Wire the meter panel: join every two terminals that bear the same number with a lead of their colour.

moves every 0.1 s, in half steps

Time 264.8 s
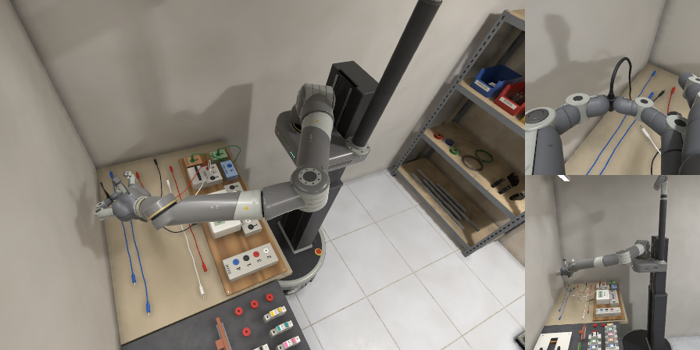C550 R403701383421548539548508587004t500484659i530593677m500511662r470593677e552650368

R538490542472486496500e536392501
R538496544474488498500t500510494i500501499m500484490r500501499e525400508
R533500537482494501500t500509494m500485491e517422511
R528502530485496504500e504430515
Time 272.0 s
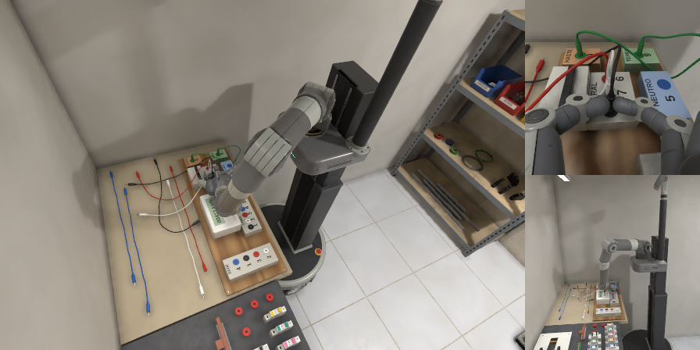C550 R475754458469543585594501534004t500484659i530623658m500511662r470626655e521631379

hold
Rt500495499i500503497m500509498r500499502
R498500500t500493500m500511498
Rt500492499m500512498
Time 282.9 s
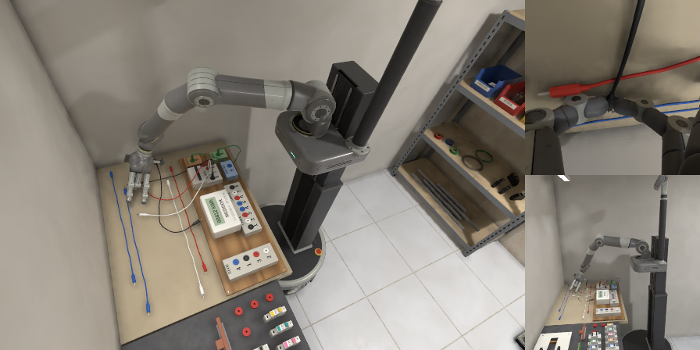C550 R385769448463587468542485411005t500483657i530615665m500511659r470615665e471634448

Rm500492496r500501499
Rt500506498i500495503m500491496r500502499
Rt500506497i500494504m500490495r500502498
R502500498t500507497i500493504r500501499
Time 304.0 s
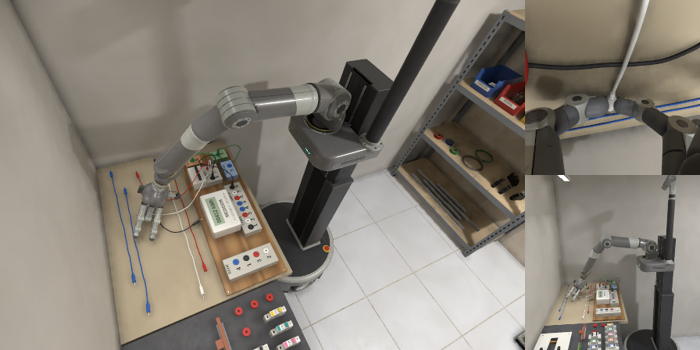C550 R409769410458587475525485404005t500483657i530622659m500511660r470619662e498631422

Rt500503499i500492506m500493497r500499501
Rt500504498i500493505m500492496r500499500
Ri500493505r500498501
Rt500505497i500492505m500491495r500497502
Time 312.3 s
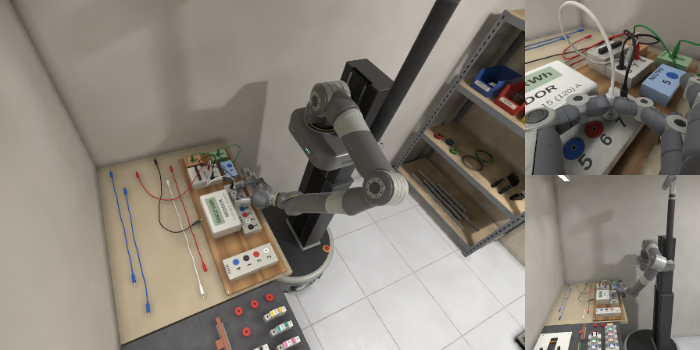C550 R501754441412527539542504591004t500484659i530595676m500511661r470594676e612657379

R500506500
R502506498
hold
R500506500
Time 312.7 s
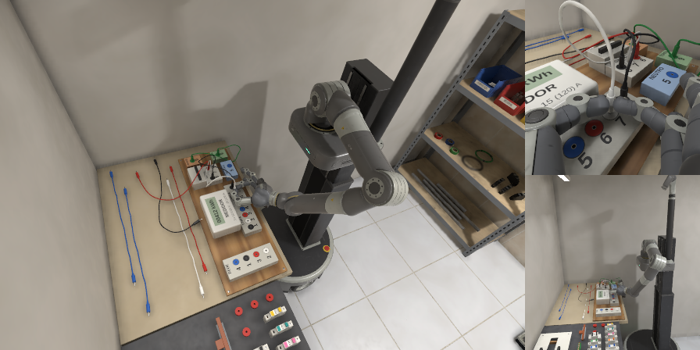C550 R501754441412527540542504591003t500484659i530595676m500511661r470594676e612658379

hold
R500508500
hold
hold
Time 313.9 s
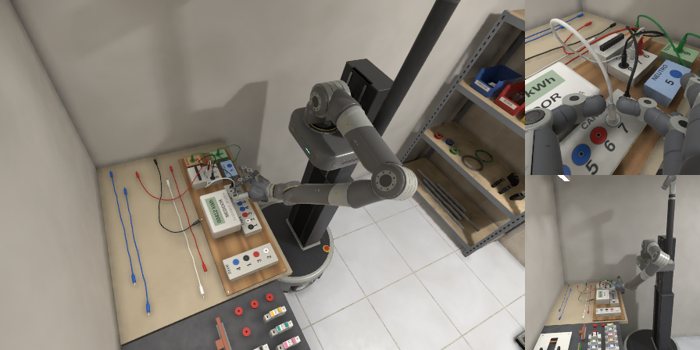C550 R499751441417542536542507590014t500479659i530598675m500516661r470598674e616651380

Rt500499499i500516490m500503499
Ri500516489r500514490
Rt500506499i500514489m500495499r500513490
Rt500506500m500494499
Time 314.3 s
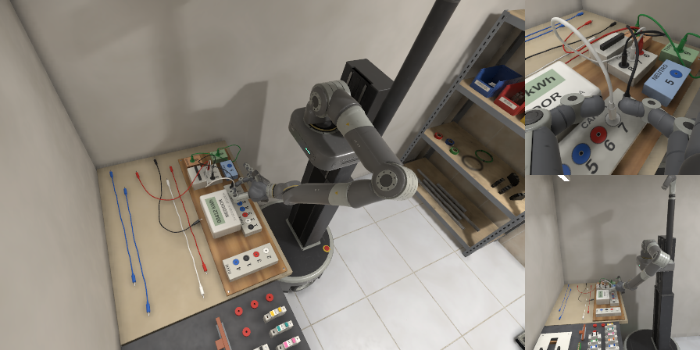C550 R499751441417542536542506591017t500478658i530619662m500519661r470617663e616651380

Ri500503497
Rt500503500m500495500
Rt500503500m500496500
Rt500503500m500495500
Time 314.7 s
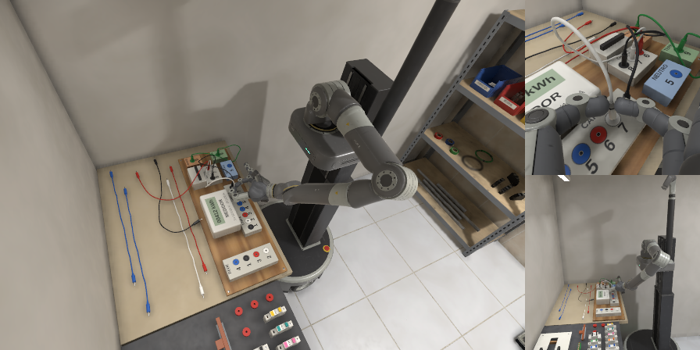C550 R499751441417542536542506591004t500484658i530621660m500512660r470624657e616651380

Rt500504500m500495500
Rt500501499m500498499
Rt500505497i500501499m500492495r500495505
Rt500507496i500496503m500488493r500493506
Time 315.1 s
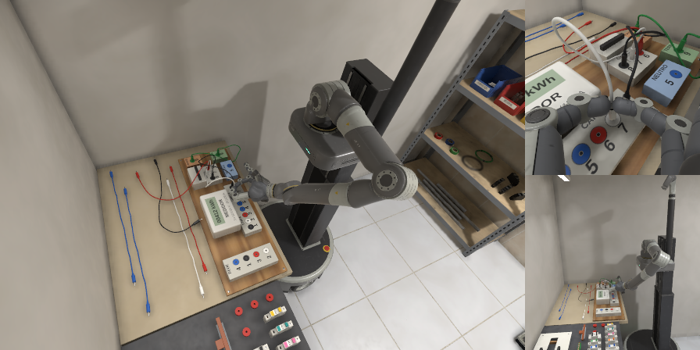C550 R499751441417542536542506591001t500486658i530621660m500510660r470624657e616651380

Ri500493506m500489494r500493506
Rt500507496i500493505m500488493r500490508
Rt500508495i500495503m500487492r500494505
Ri500496503r500495503
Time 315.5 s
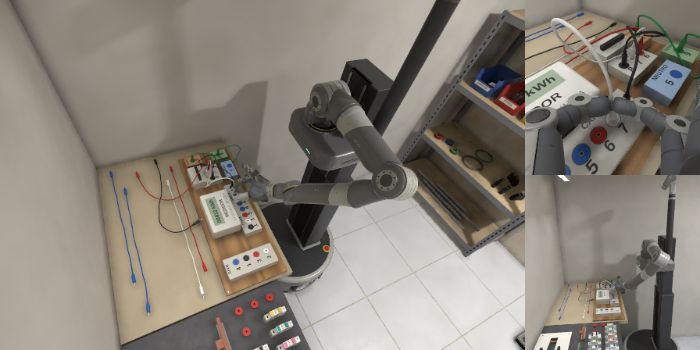C550 R499750441417542536542507591000t500486658i530612668m500510660r470613667e616651380

Ri500493504r500497502
R502508500t500508496r500496502
R502514500i500497502r500495503
R502520500i500495502
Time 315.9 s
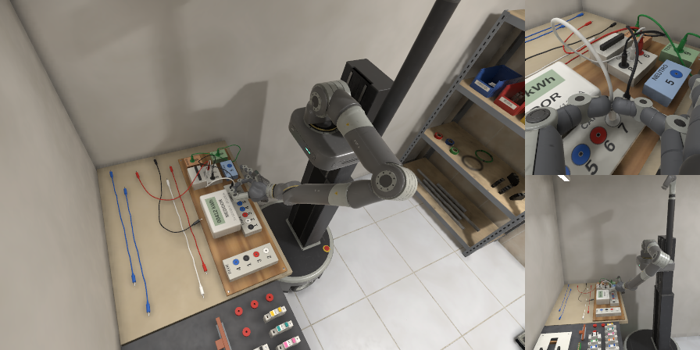C550 R499751441416542536542507591000t500486658i530604672m500509660r470607671e616652380

R502524500i500496502r500495503
R502526500
R502528500i500496502
R502530500
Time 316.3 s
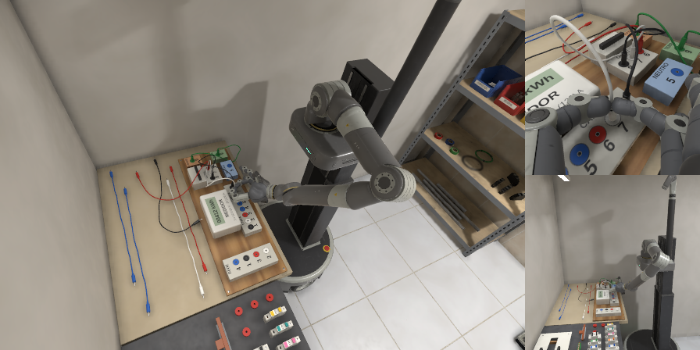C550 R499752441416541536542508590000t500486657i530600674m500509659r470601674e616653380

hold
hold
R502532498t500511495i500498500m500484491
R502536500m500483490
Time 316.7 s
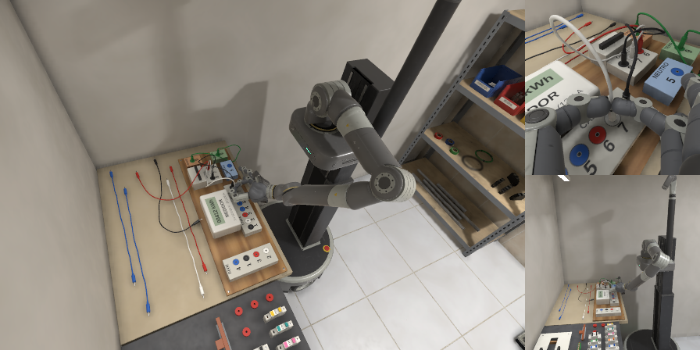C550 R499752441416541535542509590000t500486657i530596676m500509659r470601674e616654380

Ri500498500
Rt500512495
hold
hold
R502518500t500510496i500503499m500486492r500502499
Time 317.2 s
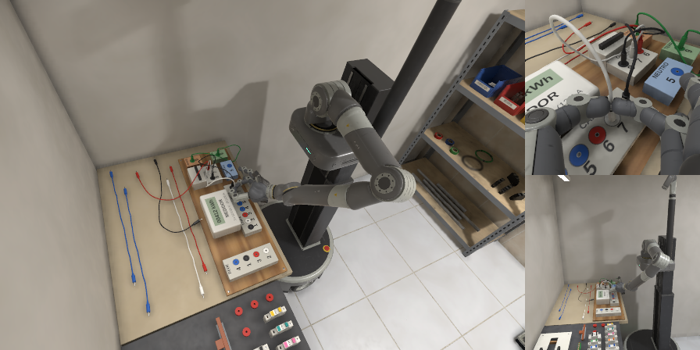C550 R499752441416541535542508590000t500485657i530594676m500509659r470601674e616654380

R502504500t500502499i500512494m500497497r500511493
R500500502t500493501i500522488m500510500r500513491
R502500498t500489502i500519489m500514501r500519486
R512492486t500488502i500516489m500514502r500513490
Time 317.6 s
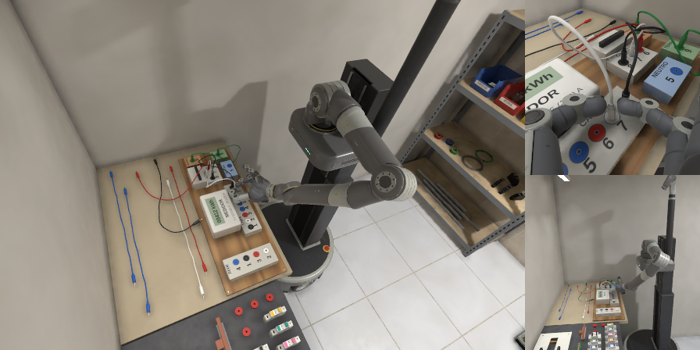C550 R500752441417542535542507591012t500481658i530614666m500516659r470615665e616653380

R525480471t500494500i500511491m500507501r500510492
R534462461
R537444455500502500500e497394508
R521428457496506499500e486386514
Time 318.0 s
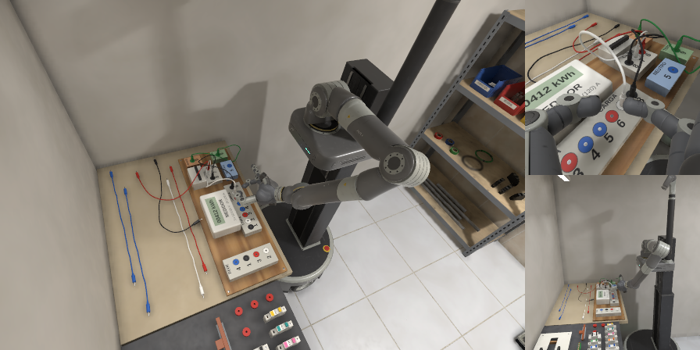C550 R507742431417543536543507590025t500475657i530623659m500523660r470625657e615634381

R499420464494512497500e459370514
R483432477487524490500e413364515
R471450492480538485500e375366522
R462460498476544482500e357374537
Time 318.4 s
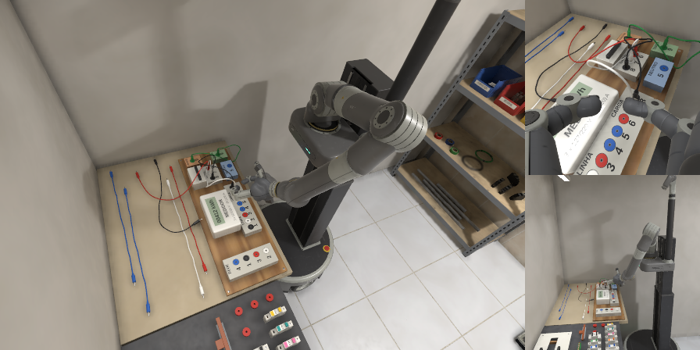C550 R504728427431555547562512577025t500474657i530623659m500523660r470625657e598605385

R460464500472542482500
R459468504472540484500
R459472506472540484500
R457476506470538485500
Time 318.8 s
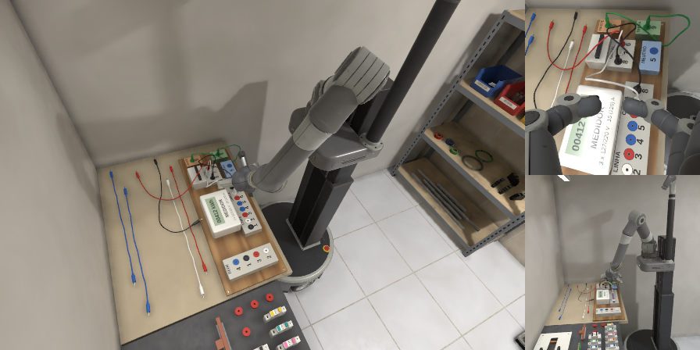C550 R495722428455573551585516551025t500474657i530623659m500523660r470625657e569583399

R456480510468538487500
R456480512468536487500
R454482511467534489500
R456484512465534491500
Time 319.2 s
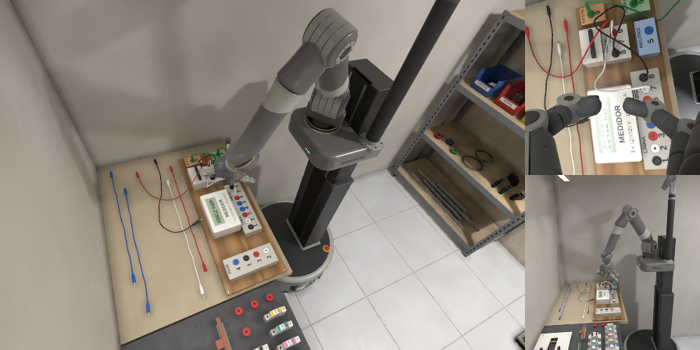C550 R486718430475588540596518521025t500474657i530623659m500523660r470625657e550572417

R456486514464534495500
R453488515464534497500
R451490515464534499500
R451490517464536501500
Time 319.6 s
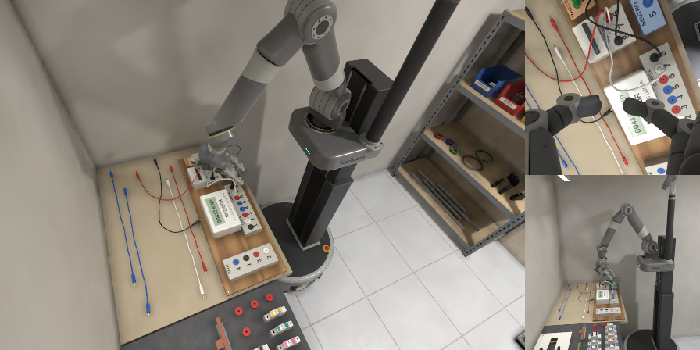C550 R475715433485597520598517489025t500474657i530623659m500523660r470625657e540567435

R451492517465536503500
R451494519465536505500
R449496519462538509500
R444498520462542512500e474500569
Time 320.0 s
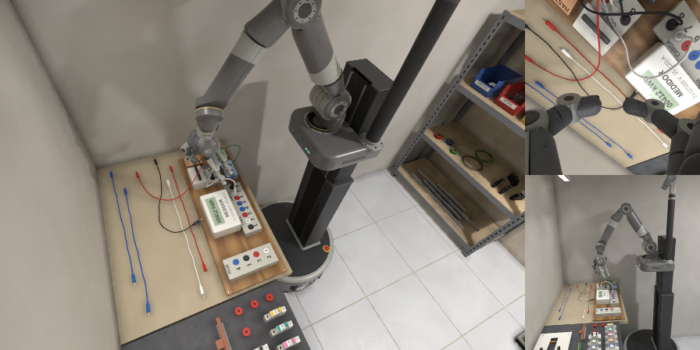C550 R464714437483598498589515456025t500474657i530623659m500523660r470625657e532566451

R440500519463546515500e474504563
R438502519465548517500e472508567
R438504521469550520500e469510572
R436508521470552522500e466518578
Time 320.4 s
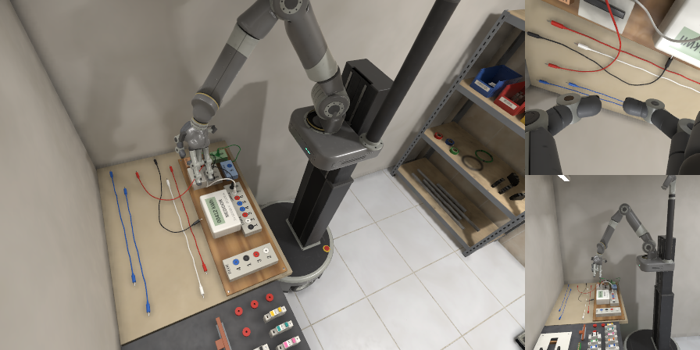C550 R451714440468594485568511427025t500474657i530623659m500523660r470625657e526567464

R434510520472556524500e462526581
R428512522476564525500e457534572
R424514519478564523500
R429520518483562518500
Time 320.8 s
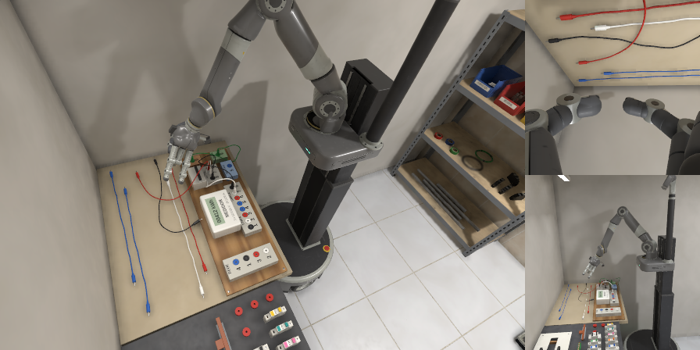C550 R432716447445583491521503402025t500474658i530623659m500523660r470625657e518573476

R431522512485562516500e452544485
R431524512490562515500e453546463
R429528516490562511500e452550454
R429532514491560505500e453554450
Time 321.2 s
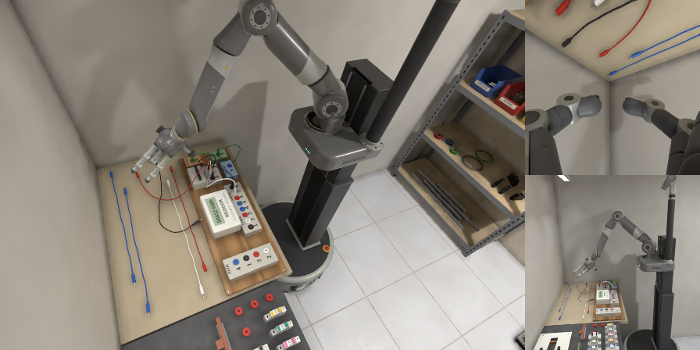C550 R418720451438578509479495402025t500474658i530623659m500523660r470625657e508583470

R433534512492556501500e454558453
R434538508490554499500e451570478
R434544510488556498500e446584498
R435554515487554494500
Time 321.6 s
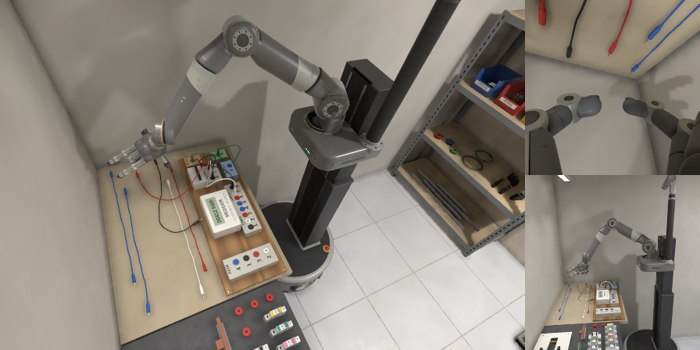C550 R403728455447580529439488422025t500474658i530623659m500523660r470625657e497599465

R437560513483550491500
R444572512483544493500
R450584513487534494500
R462586510492518497500
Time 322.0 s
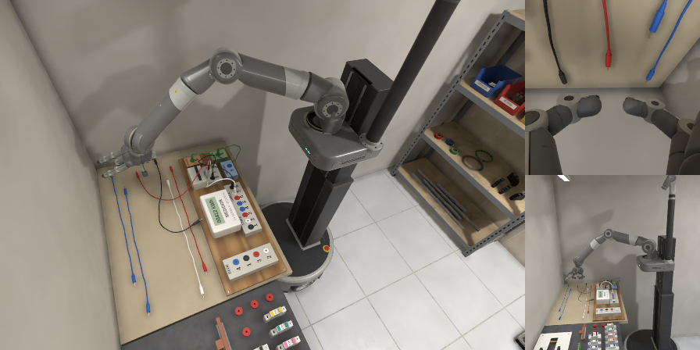C550 R389747459466587535414486450025t500474658i530623659m500523660r470625657e486624466

R475582506
R488566502
R494548499499498504500
R498526498
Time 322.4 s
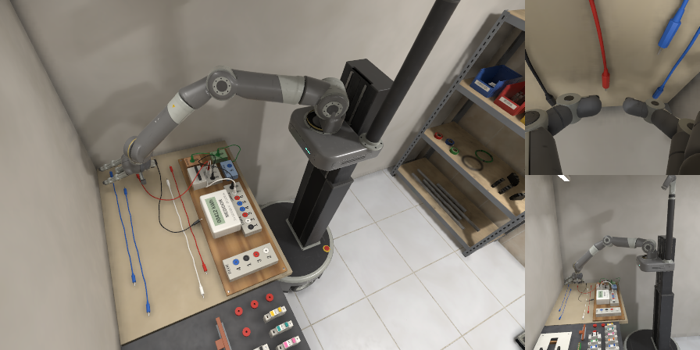C550 R387760460465587534414485451025t500474658i530623659m500523660r470625657e484639465

R500510498
hold
R500500498
hold
R502510500
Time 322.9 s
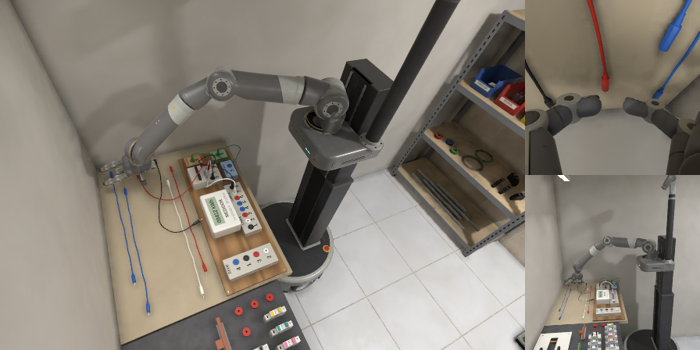C550 R387761459465587534414484451025t500474658i530623659m500523660r470625657e484640465

R504524503
R504534503
R502532502
R502526500
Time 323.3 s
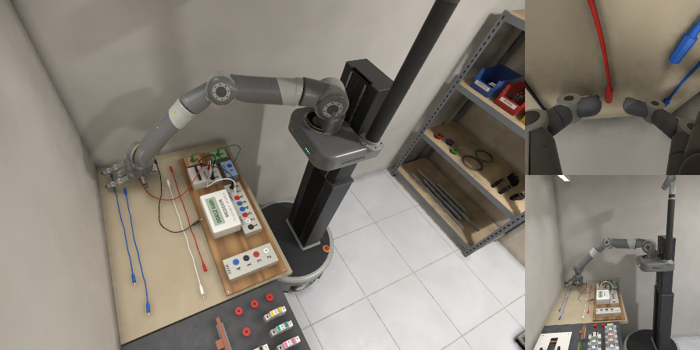C550 R387767460465587534414484451025t500474658i530623659m500523660r470625657e483645464

R502518500
R502510500
hold
R500504500t500500501
hold
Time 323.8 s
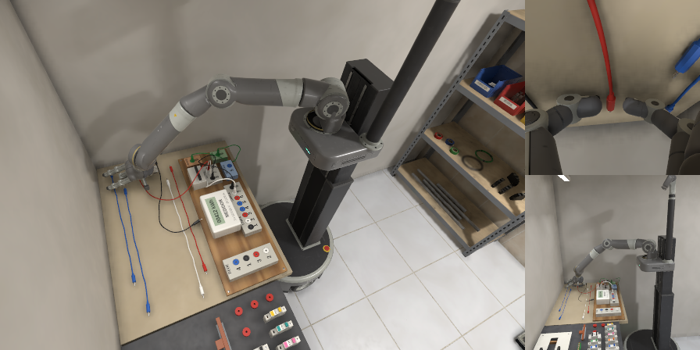C550 R387769460465587534414484451025t500475657i530623659m500523660r470625657e483647464

Rt500502501m500498500
R500504500498502500500t500505501m500495500
hold
R500504500500500500500m500495500
Rt500502501m500495500
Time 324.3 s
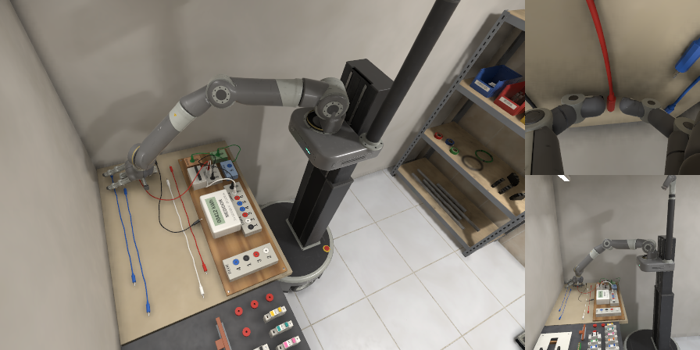C550 R387769460465587534414484451015t500480657i530623659m500518660r470625657e483647464

Rt500502501m500495500
Rt500503500m500495500
Rt500503500m500495500
Rt500504500m500495500
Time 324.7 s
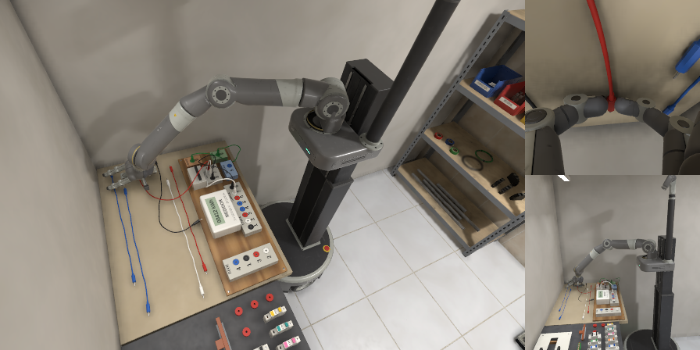C550 R387769460465587534414485451007t500482657i530623659m500513660r470625657e483647464

Rm500495500
Rt500500499i500502498m500497498r500499500
Rt500503498i500499501m500492495r500496503
Rt500506496i500495504m500488492r500493506
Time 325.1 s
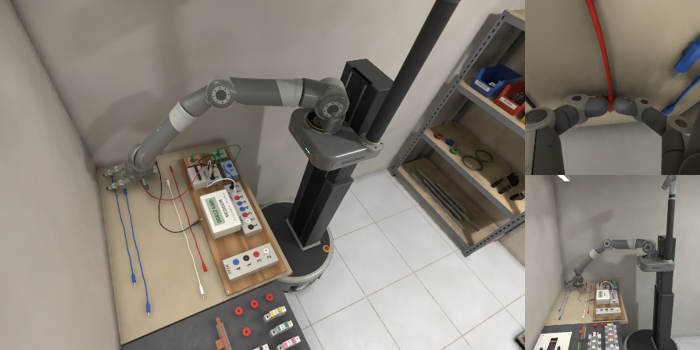C550 R387769460465587534414484451005t500483658i530622659m500511661r470623658e483647464

Rt500507496i500491507m500487492r500492506
Rt500508496i500492507m500486492r500492506
Ri500492506r500492506
Ri500492505r500492505
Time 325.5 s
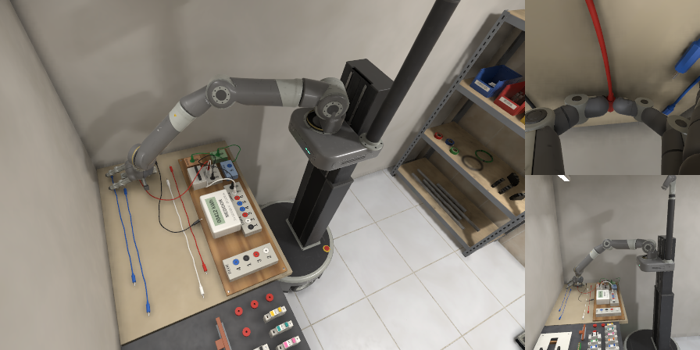C550 R387769460465587534414484451004t500483657i530613667m500511660r470613666e483647464

Ri500496503r500492505
Rt500509496i500498501r500492505
R502500502r500492505
R502494502i500498501r500492505
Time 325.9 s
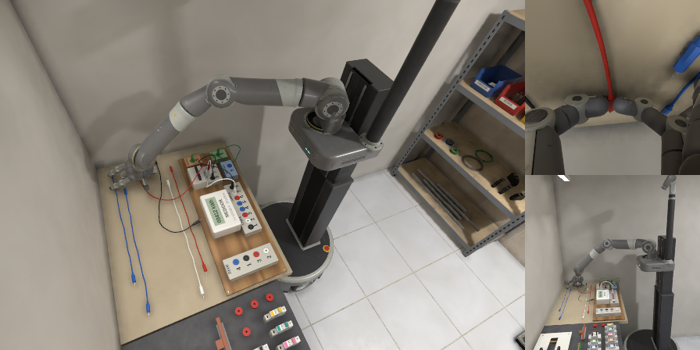C550 R387769460465587534414484451004t500483658i530609669m500511661r470603672e483647464

R502488502i500495503m500485491r500493504
R502484500t500507496i500494504m500487493
R500480500t500505497i500494503m500491495
R498478500t500504498i500497502m500492496
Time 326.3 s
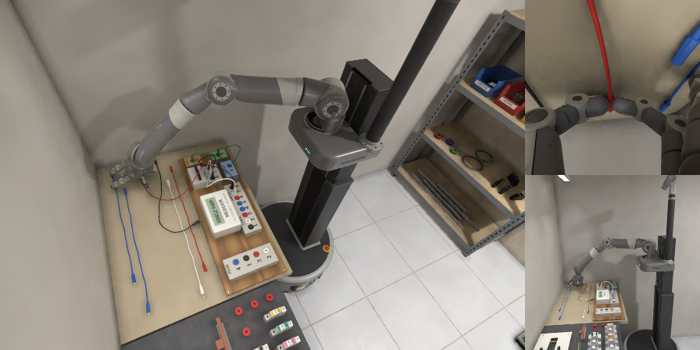C550 R388767460465587534414484451004t500483658i530604672m500511661r470597676e483644465

R500484500i500498501
Ri500498501
R500498500i500499500
hold
Ri500498500
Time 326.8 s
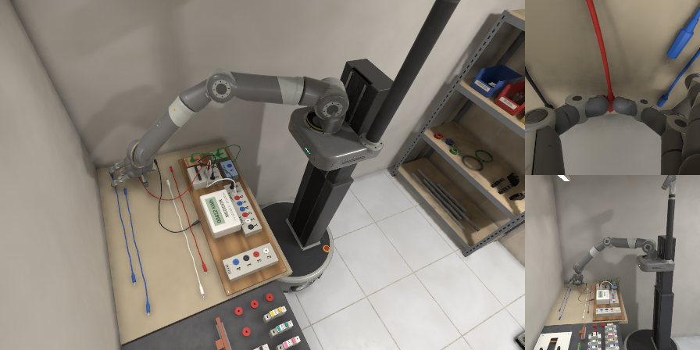C550 R387764460465587534414484451004t500483658i530601674m500511661r470597676e484642465

hold
R500494500t500506497i500497501m500490495r500501499
R502474498t500509495m500486492
R509450497i500498501m500486491r500499500
